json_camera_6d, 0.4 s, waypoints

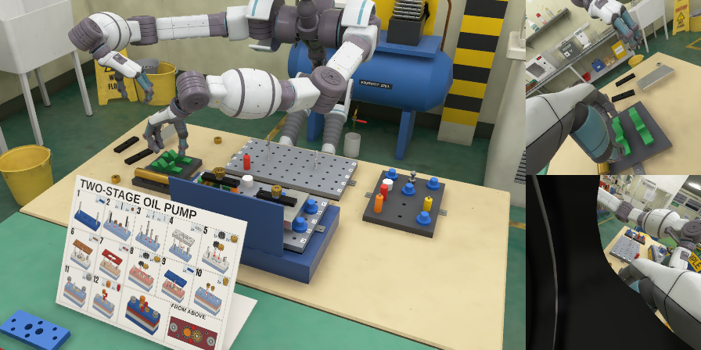R -440 -276 1729, 6 75 66, 92 21 -32, 74, tips 22 11 154, 34 105 155, 9 105 155. L -286 -82 1536, 1 83 56, 92 22 -33, 61, tips 21 -17 153, 34 -98 155, 9 -99 154. Base. Camera 877, -1 -83 -55
{"right": {"position": [-0.440, -0.276, 1.729], "rotation": [0.381, -0.631, 0.676, 0.922, 0.212, -0.323], "gripper": 0.074, "thumb": [0.022, 0.011, 0.154], "index": [0.034, 0.105, 0.155], "middle": [0.009, 0.105, 0.155]}, "left": {"position": [-0.286, -0.082, 1.536], "rotation": [0.395, -0.521, 0.757, 0.919, 0.216, -0.331], "gripper": 0.061, "thumb": [0.021, -0.017, 0.153], "index": [0.034, -0.098, 0.155], "middle": [0.009, -0.099, 0.154]}, "base": [0.000, 0.000, 0.000]}

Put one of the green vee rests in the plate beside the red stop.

{"right": {"position": [-0.440, -0.276, 1.729], "rotation": [0.381, -0.630, 0.676, 0.922, 0.212, -0.323], "gripper": 0.074, "thumb": [0.022, 0.010, 0.154], "index": [0.034, 0.106, 0.155], "middle": [0.009, 0.105, 0.155]}, "left": {"position": [-0.302, -0.058, 1.551], "rotation": [0.404, -0.506, 0.762, 0.915, 0.221, -0.338], "gripper": 0.061, "thumb": [0.021, -0.018, 0.153], "index": [0.034, -0.098, 0.155], "middle": [0.009, -0.099, 0.154]}, "base": [0.000, 0.000, 0.000]}
